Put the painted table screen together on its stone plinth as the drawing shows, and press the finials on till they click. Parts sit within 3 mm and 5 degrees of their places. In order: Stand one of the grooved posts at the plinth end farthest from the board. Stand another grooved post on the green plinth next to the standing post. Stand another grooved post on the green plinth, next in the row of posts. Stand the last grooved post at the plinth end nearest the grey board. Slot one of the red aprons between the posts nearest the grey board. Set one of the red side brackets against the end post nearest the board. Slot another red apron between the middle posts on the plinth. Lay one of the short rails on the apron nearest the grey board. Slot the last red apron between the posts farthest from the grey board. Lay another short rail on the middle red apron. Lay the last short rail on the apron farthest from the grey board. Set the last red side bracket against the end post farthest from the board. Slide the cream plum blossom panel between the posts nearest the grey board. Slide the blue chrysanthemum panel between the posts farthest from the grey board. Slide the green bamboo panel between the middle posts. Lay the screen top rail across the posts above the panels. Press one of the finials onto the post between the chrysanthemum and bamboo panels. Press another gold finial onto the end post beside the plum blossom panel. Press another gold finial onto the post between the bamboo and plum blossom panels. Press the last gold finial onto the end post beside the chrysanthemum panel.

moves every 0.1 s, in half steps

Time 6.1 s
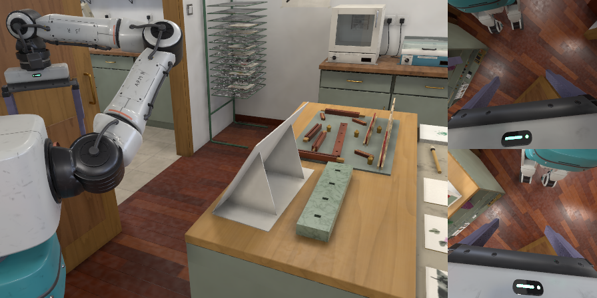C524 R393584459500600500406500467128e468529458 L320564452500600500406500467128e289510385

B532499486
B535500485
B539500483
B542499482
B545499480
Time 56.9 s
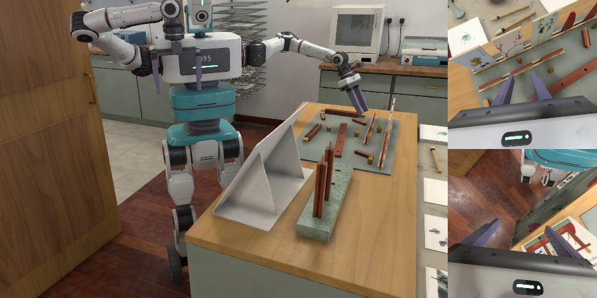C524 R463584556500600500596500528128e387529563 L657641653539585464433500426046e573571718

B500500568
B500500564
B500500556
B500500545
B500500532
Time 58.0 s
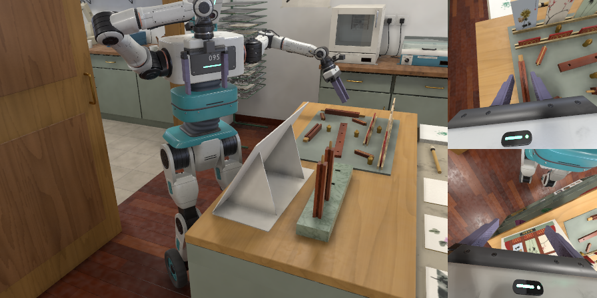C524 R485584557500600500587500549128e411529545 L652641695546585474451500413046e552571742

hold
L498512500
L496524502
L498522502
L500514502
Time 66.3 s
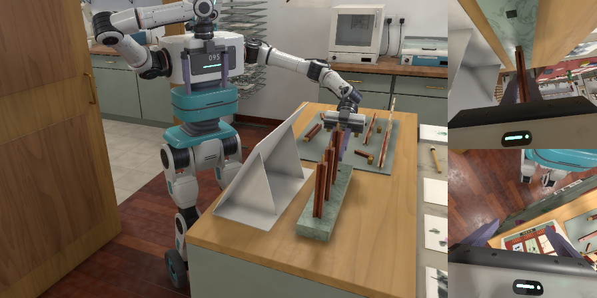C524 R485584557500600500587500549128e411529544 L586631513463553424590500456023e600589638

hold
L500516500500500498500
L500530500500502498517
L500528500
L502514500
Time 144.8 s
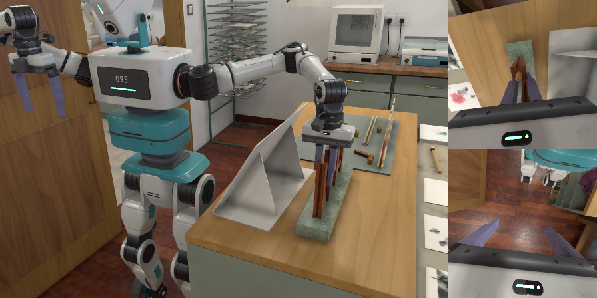C524 R367584507500600500590500457128e315529559 L569629476500600500411500545030e558556551

L514396503
L525398507500502500500
L539408508500504500500e497482492
L565444513500508500500e501494486
L589482517502512500500e504502484
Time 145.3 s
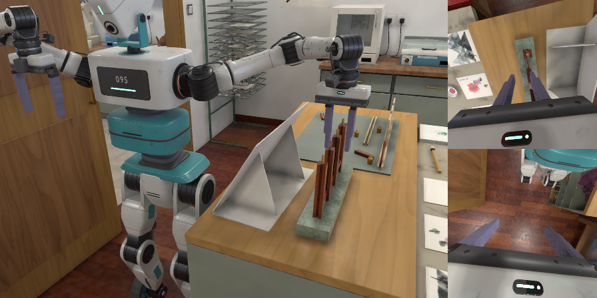C524 R367584507500600500590500457128e315529559 L579605478500600499412501548042e557551550

L598512524502512500500e506508484
L596532528500512500500e507516487
L593540535500514498500e507520491
L590542545500516498500
L581546554500516498500
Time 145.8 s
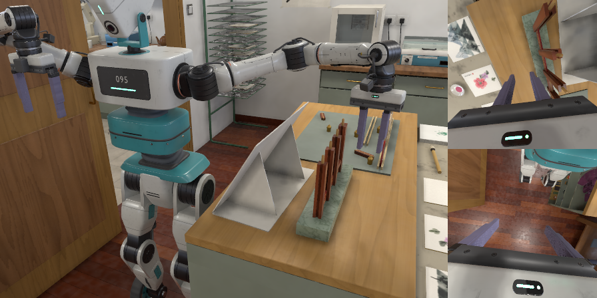C524 R367584507500600500590500457128e314529559 L604612487499600499419500559042e558555546

L574548564500516498500
L565548573500516498500
L554548580500516498500
L544548585500516498500
L534546586500516498500e494526536
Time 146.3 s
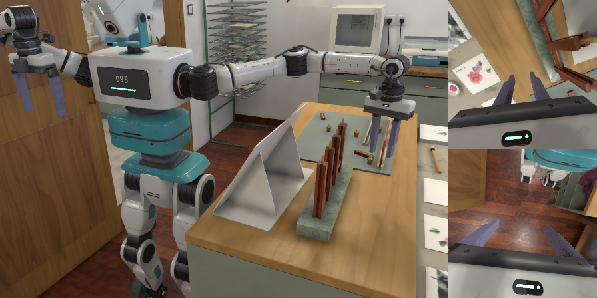C524 R367584507500600500590500457128e314529559 L621625508499600499429500571042e559561550

L525538575500514498500e495524532
L514528558500510498500e495520528
L507514531502506498500
L501504510
hold
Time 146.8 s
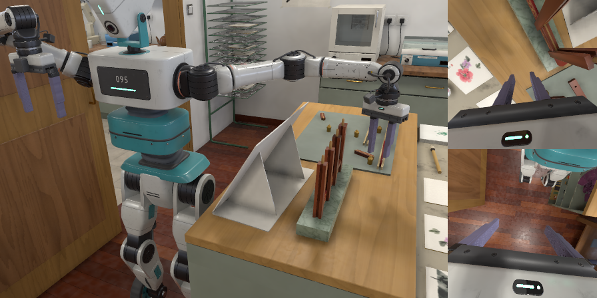C524 R367584507500600500590500457128e315529559 L624632520500600499436501577042e558565556

L500500500
B499500501
B493500509
B483500523
B472499538
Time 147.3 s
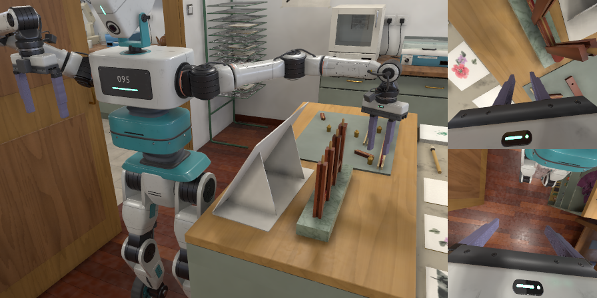C524 R370585507501600500592500460128e316529558 L627632529501600500433500574042e559565563

L503502508 B462498551
R504498502 B455497561
L500500504 B451497567
B450497569
B452497566
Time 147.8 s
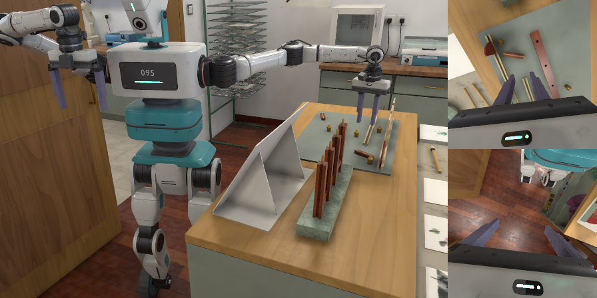C524 R392584516500600500598500480128e330529554 L639632591500600500419500559042e565565615

B457498559
B465498548
L500498496500500500500 B475499535
L501498494 B487499520
R498502496 B498500510
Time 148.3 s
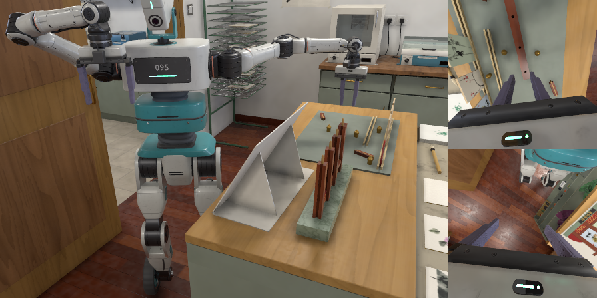C524 R410584528500600500600500499128e341529554 L638632649500600499409501542042e562565652

R496502496 L501498492 B507500515
R498502496 L500500498 B514501531
B520501548
L500502504 B523501559
R502500498 B524501563
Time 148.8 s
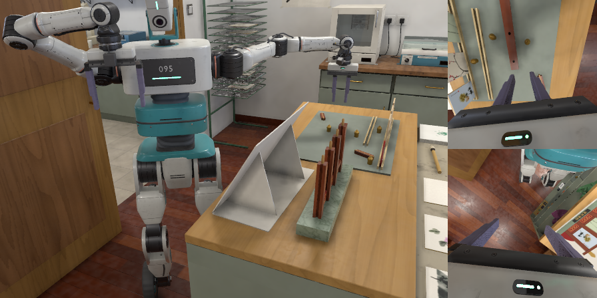C524 R422584515500600500599500512128e350529532 L632632666500600500404500530042e556565660

B523501560
B520501551
R500500502 B514501537
B507501519
L500500500
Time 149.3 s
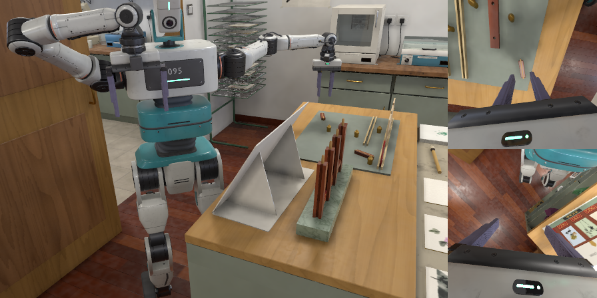C524 R440584504500600501596500529128e366529507 L621632687501600500401501513042e548565668

L500498498
R498500500
hold
hold
L500506500
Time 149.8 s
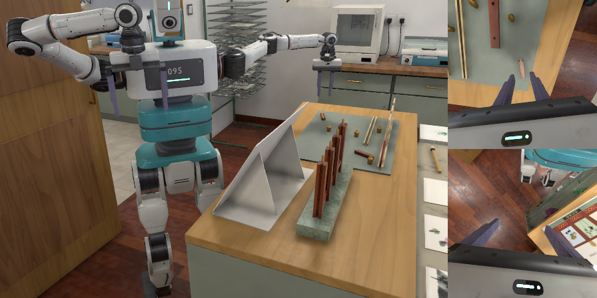C524 R439584504500600500596500529128e365529508 L621632687501600500401501513042e548565668

L502536498
L503568494
L502572496
L502556500
L500536500
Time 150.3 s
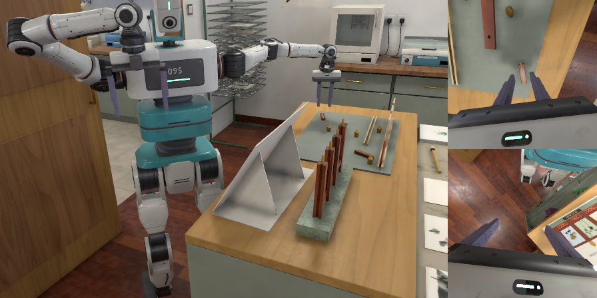C524 R439584504500600500596500529128e365529508 L622645686500600500401500513042e549572668

L498520500
L500510500
L500506500
hold
hold
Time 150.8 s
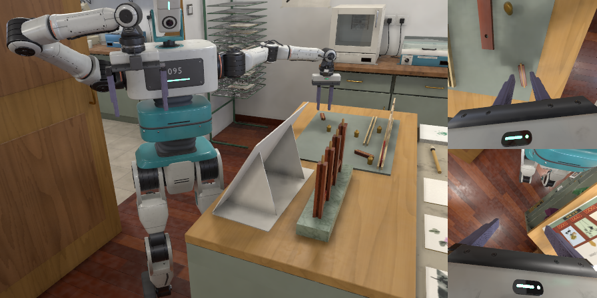C524 R439584504500600500596500529128e365529508 L621649686501600500401501513042e549573668

hold
L502520500500500502500
L502542502
L502548500
L500542500500500500460
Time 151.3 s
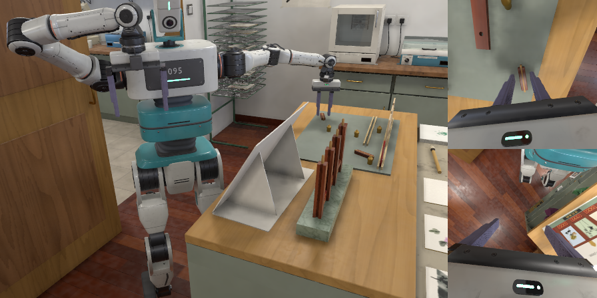C524 R439584504500600500596500529128e365529508 L622656686500600500401500513042e550577667

L500526500500500500460
L500512502500500500460
hold
L500502500500500500460
hold
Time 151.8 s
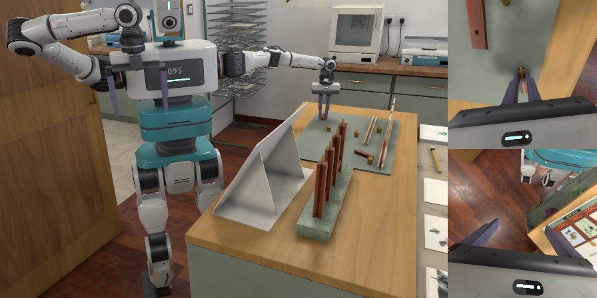C524 R439584504500600500596500529128e365529508 L622660686499600499401499513019e551579666

hold
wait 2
L500462498e493486505
L501424492e485468511
L499414470500502500500
L500426440
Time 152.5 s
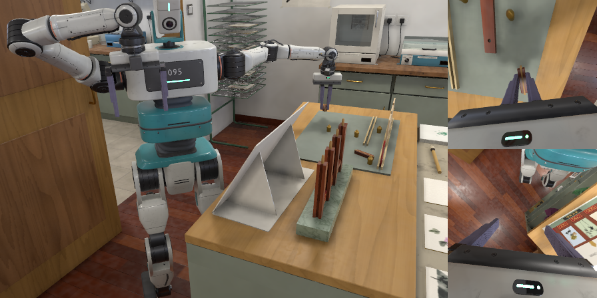C524 R439584504500600500596500529128e365530508 L622645681500600500401500514019e549573668

L501454414498504502500
L500482398496506502500
L497492391e502498500
L495490391498504500500
L493486393496506500500
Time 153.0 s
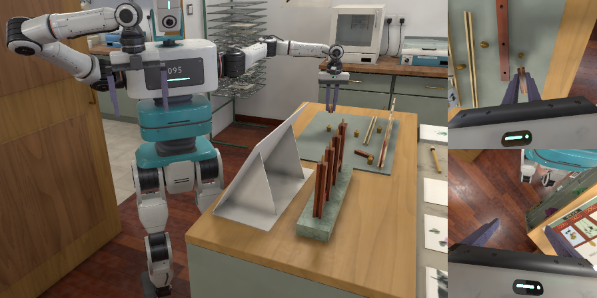C524 R439584504500600500596500529128e365529508 L621640656500600499402500518019e548568669

L489484392
L485482394498504502500e519496488
L483480394498504502500e521498486
L480476396e524496484
L476474397498502500500e522492484
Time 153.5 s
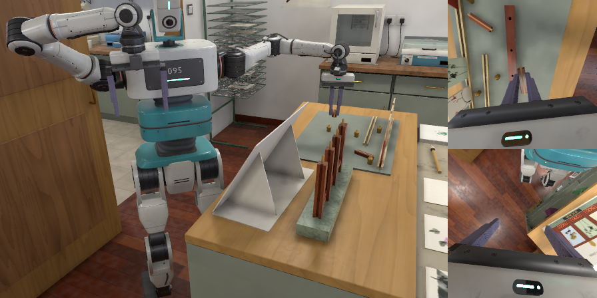C524 R439584504500600500596500529128e365529508 L616634624499600497402500521019e552566665

L472474399496504500500e526496481
L470470398e528500479
L468468400498502502500
L465468404498502502500
L461464406
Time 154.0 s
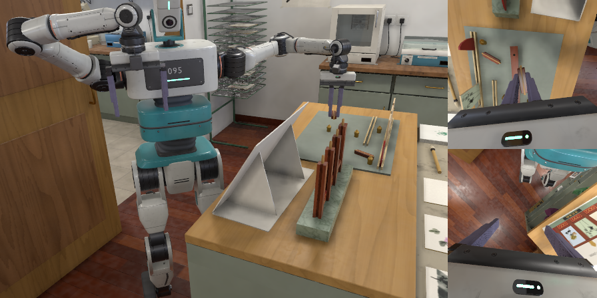C524 R439584504500600500596500529128e365529508 L607625596499600496403500524019e561565659

L459462407498502500500
L457460409e543504452
L457460409500502502500e545512448
L457460407498502502500
L457460407498502502500
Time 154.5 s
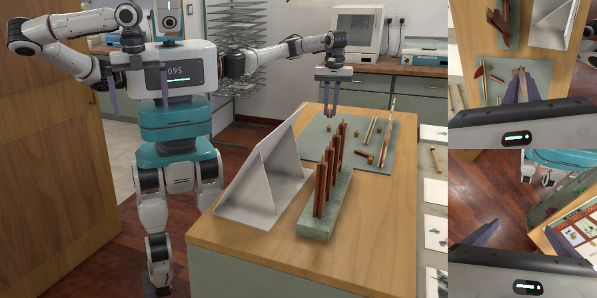C524 R439584504500600500596500529128e365529508 L595614571499600495403500525019e573566645

L459460407498504502500
L463462406
L465462404498504500500
L468462402498506500500
L472464401496506502500
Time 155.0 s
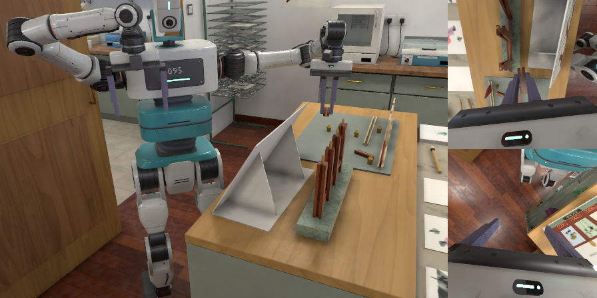C524 R439584504500600500596500529128e365529508 L585603544497600494405499530019e584569619

L474466399496506502500
Re502500500 L478466397496508500500e505494394
L480468398496510500500e496478399
L484468396494512501500e489472406
L488474396494512501500e484464420
